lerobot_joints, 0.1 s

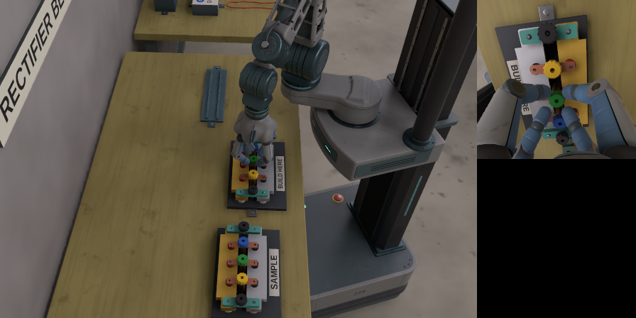R joints 30 -72 -2 136 1 47 113, 396 90 82, 1 0 -100, 33 -94 1, 31, tips 0 -25 158, 25 0 157, 0 25 158, -24 0 157. Torso joints 588. Base. Camera 718 978 1122, -20 -64 -75, -96 29 1
{"j1.pos": 29.7, "j2.pos": -72.2, "j3.pos": -2.5, "j4.pos": 135.8, "j5.pos": 0.6, "j6.pos": 46.7, "j7.pos": 113.0, "grip.pos": 19, "thumb_x.pos": 0.0, "thumb_y.pos": -24.8, "thumb_z.pos": 157.7, "index_x.pos": 25.0, "index_y.pos": 0.0, "index_z.pos": 157.4, "middle_x.pos": 0.0, "middle_y.pos": 24.8, "middle_z.pos": 157.9, "ring_x.pos": -24.5, "ring_y.pos": 0.0, "ring_z.pos": 157.4, "t1.pos": 588.0, "forward.pos": 0.0, "left.pos": 0.0, "turn_left.pos": 0.0}

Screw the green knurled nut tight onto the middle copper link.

{"j1.pos": 31.0, "j2.pos": -73.7, "j3.pos": -2.3, "j4.pos": 135.0, "j5.pos": 0.5, "j6.pos": 47.0, "j7.pos": 86.7, "grip.pos": 20, "thumb_x.pos": 0.0, "thumb_y.pos": -25.7, "thumb_z.pos": 157.8, "index_x.pos": 25.4, "index_y.pos": 0.0, "index_z.pos": 157.4, "middle_x.pos": 0.0, "middle_y.pos": 26.0, "middle_z.pos": 157.9, "ring_x.pos": -25.7, "ring_y.pos": 0.0, "ring_z.pos": 157.4, "t1.pos": 588.0, "forward.pos": 0.0, "left.pos": 0.0, "turn_left.pos": 0.0}
